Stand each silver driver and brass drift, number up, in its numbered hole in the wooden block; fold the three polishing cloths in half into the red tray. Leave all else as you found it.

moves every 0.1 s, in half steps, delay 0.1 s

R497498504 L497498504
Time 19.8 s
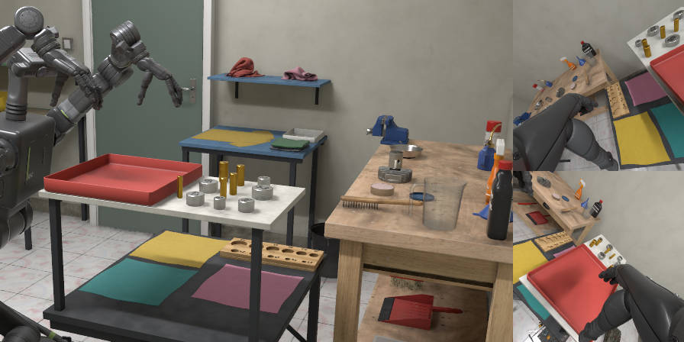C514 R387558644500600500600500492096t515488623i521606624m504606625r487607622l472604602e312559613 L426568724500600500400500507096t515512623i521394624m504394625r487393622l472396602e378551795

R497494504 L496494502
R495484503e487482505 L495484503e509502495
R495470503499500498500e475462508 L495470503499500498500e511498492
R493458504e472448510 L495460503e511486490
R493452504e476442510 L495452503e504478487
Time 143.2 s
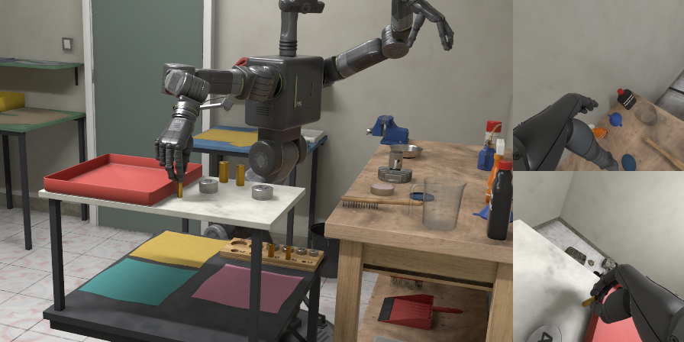C514 R456595612500600500468500405004t515536624i524556626m506554625r490541563l479540557e444548712 L634519744500600500417500556096t515512623i521394624m504394625r487393622l472396602e624520819

Rl501500498
Rr500500497l501501498
R502494504m499495497l500501498
R502482504t501509497i499494498m499496498r500501497l500500498
R499466503t501507498m499497498l500500498
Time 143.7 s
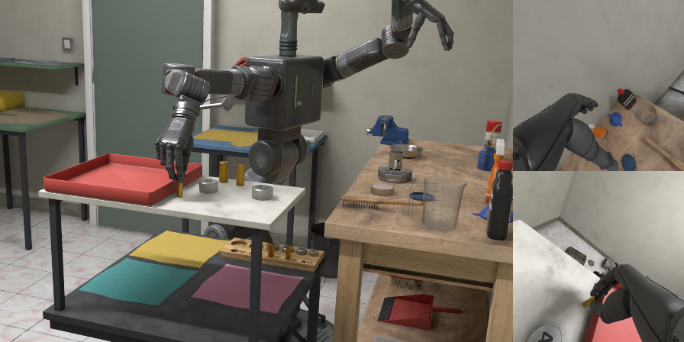C514 R456595612500600500468500405004t515536624i524556626m507554625r490540560l479540554e443548712 L634519744500600500417500556096t515512623i521394624m504394625r487393622l472396602e624520819

R499450503m500497499r500501497l500501498e507506492
R504436503e508508494
R509426509t501509498r499501498e508504494
R520426517500498500500t501510497m500496498l500501499e505498497
R541450535t501511496i498493497r499502499e495498507
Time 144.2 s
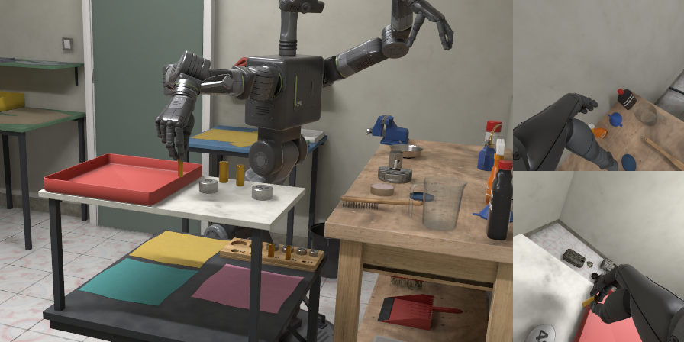C514 R457582612500600500468500405004t515536624i524556626m506554625r490542556l478541551e444548711 L634519744500600500417500556096t515512623i521394624m504394625r487393622l472396602e624520819

R559472548500498500500t501511496i498492497e486496516
R569486559500496500500r500501500e482494521
R575492565e483492520
R575496565500496500500e486498516
R577496566
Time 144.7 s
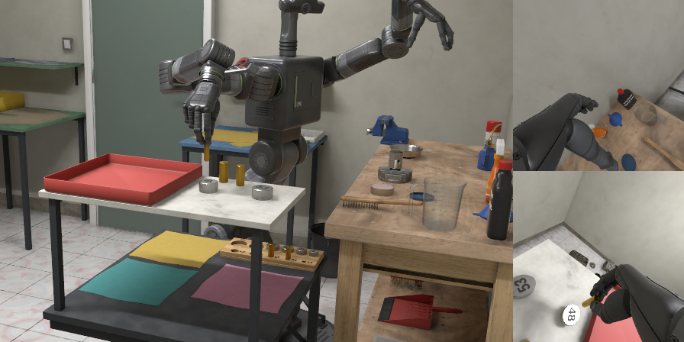C514 R473575626500600500471500404003t515536624i524556626m506554625r490543556l478542551e441547715 L634519744500600500417500556096t515512623i521394624m504394625r487393622l472396602e624520819

R576496564502496499500
R576496564502496499500
R577496566502496499500
R577496566502496499500
R576496564502496499500e515510481
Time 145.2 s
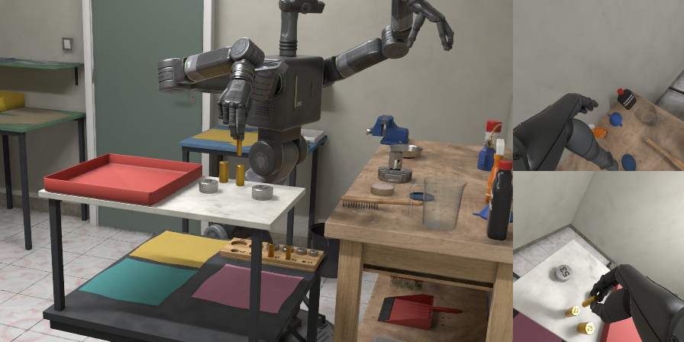C514 R491574641500600500474499403003t515536624i524555626m506554625r490543556l478542551e440546716 L634519744500600501417500556096t515512623i521394624m504394625r487393622l472396602e624520819

R575498565500496500500e521514475
R575502565
R573508566502498499500
R569516568502498499500
R565522568
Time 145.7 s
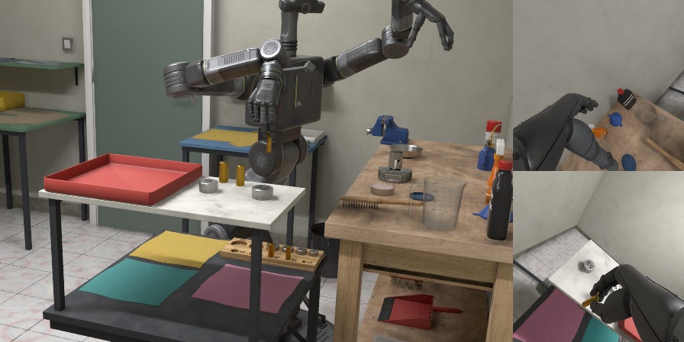C514 R510575658500600500477500403003t515536624i524555626m506554625r490543556l478542551e445548710 L634519744500600501417500556096t515512623i521394624m504394625r487393622l472396602e624520819

R561530565
R554540560
R538558548t502509497i498493497m500497498
R524572533t502507498i498494498m500498499
R512584523t502508498
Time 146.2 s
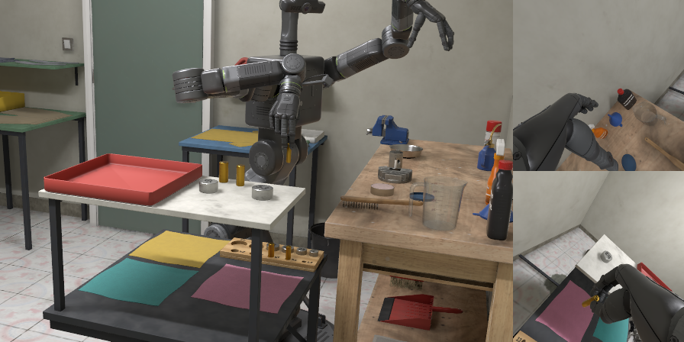C514 R525588674500600500477500403004t515536624i524555625m506554625r490543556l478542551e453551703 L634519744500600500417500556096t515512623i521394624m504394625r487393622l472396602e624520819

R506590520t502509497
R503592519t502510497i498492497m500497499
R505592518t502511496m500496498
R507592517
R507594517t502512496i498491497m500495498
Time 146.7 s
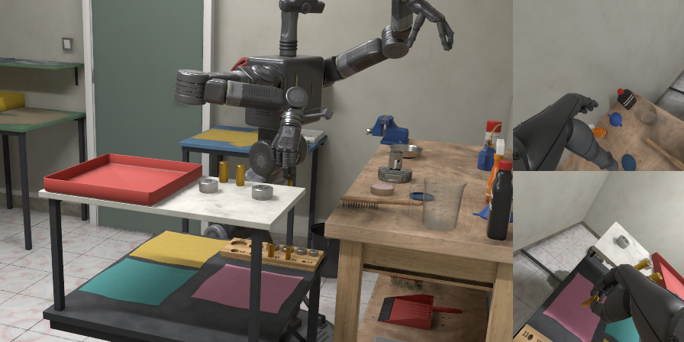C514 R527610678500600500477500403004t515536624i524556626m506554625r490543556l478542551e454552702 L634519744500600500417500556096t515512623i521394624m504394625r487393622l472396602e624520819

R507592519500502500500
R508590520
R517586525
R525586530
R532584531
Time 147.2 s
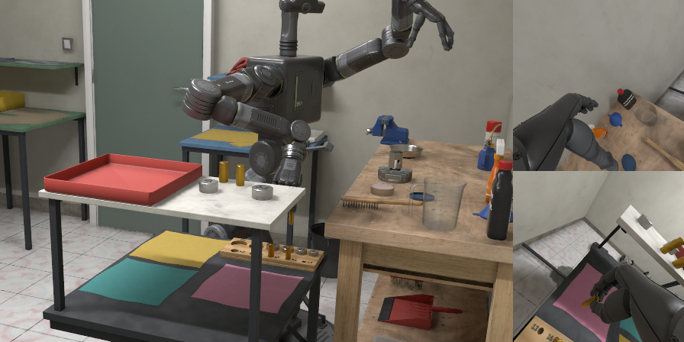C514 R529635683500600500476500403004t515536624i524556626m507554625r490543556l478542551e462560698 L634519744500600500417500556096t515512623i521394624m504394625r487393622l472396602e624520819

R534580534e554556483
R536578540499502498500
R538570543
R531560542t501510497i498492497m499497498
R527550538t501508498i499493497m499497499
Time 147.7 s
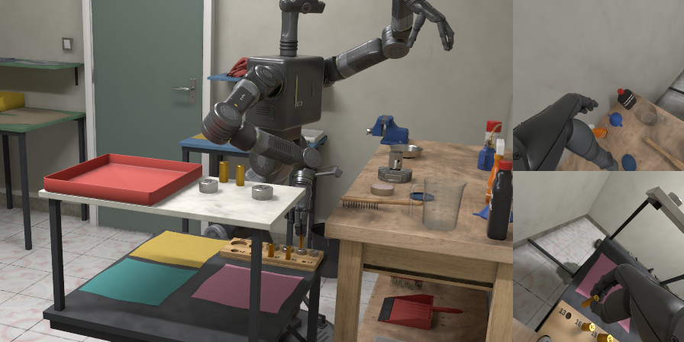C514 R539658693500600500475500403004t515536624i524556626m507554625r490543556l478542551e477576694 L634519744500600500417500556096t515512623i521394624m504394625r487393622l472396602e624520819

R516540526m500498499
R507530514
R503514505i498494498m500498499
hold
hold
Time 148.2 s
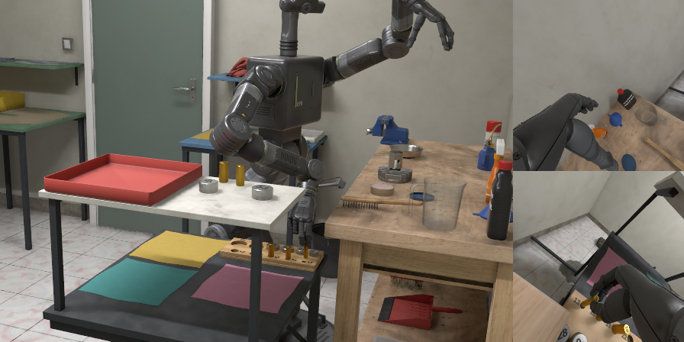C514 R542667697500600500475500403004t515536624i524555626m506554625r490543556l478542551e483585695 L634519744500600500417500556096t515512623i521394624m504394625r487393622l472396602e624520819

R499498503498500501500
R498500505496500502500
R498504505495500503500
R499504507495500503500
R498502505495500503500
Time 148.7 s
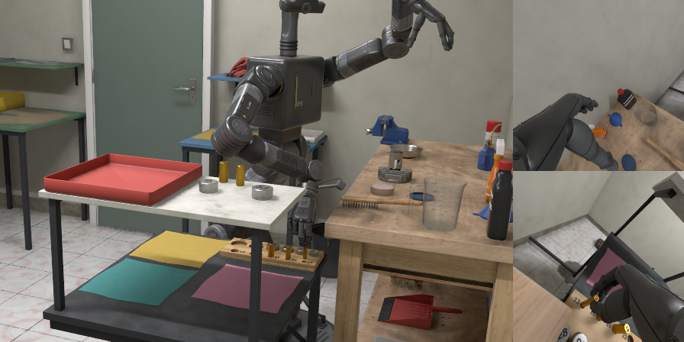C514 R542668697499600497475497403004t515536624i524556626m506554625r490543556l478542551e484586695 L634519744500600500417500556096t515512623i521394624m504394625r487393622l472396602e624520819

R498502505
R498500505497498499500
hold
R499496503498500501500
hold
